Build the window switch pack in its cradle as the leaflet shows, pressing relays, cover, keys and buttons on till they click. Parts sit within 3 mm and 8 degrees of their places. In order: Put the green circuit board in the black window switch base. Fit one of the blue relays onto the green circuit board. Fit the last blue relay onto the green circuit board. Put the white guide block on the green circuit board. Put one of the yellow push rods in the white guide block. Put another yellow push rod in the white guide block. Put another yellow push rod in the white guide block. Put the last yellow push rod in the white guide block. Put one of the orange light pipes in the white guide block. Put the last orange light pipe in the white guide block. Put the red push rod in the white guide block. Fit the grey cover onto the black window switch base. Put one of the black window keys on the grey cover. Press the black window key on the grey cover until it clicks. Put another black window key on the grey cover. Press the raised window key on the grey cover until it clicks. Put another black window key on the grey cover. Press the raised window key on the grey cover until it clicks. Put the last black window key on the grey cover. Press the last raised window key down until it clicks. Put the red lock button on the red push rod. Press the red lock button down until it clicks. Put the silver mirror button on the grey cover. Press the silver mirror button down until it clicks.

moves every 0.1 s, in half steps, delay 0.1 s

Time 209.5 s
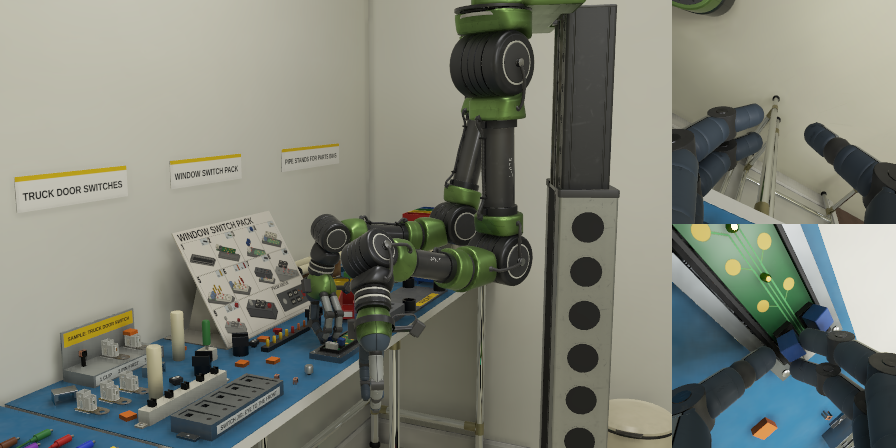C509 R494633655511589455553456427015t500484644i512520646m488513645e575577705 L514623540500600500504500400029t500524645i512477646m488477646e581579611

Ri500506501m500504501
Rm500505501
Rm500505501
R504498499m500506501
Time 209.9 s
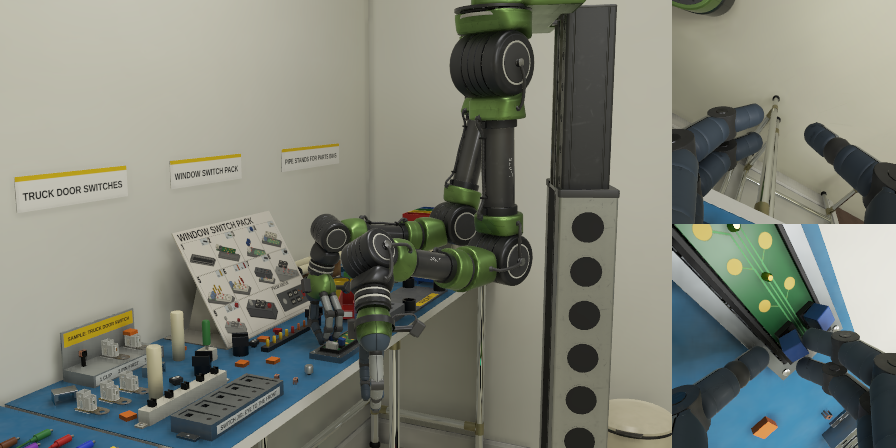C509 R493633655511589455553456427022t500480645i512522646m488516646e575577705 L515623540500600500504500400029t500524645i512477646m488477646e581579611

R504492499t500496500i500509501m500510501
R504482499i500509501m500511502
R504480499502498500500t500496500i500508501m500511502
R506482499504494503500i500499500m500509502
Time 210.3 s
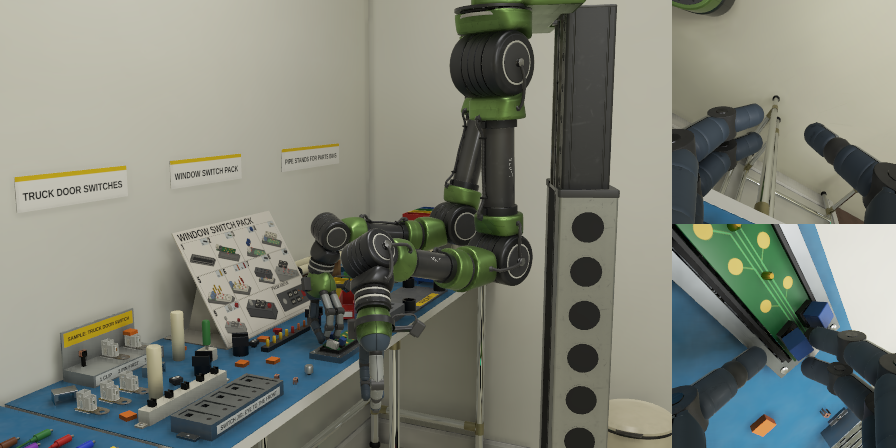C509 R494631655511589455552456427030t500478645i512528647m488521646e575577705 L515623540500600500504500400029t500524645i512477646m488477646e581579611

R507488497509490506500i500495500
R511490496515484509500i500493499m500501500
R513490492520478512500i500494499m500496499
R518492491524472512500i500496500m500494499
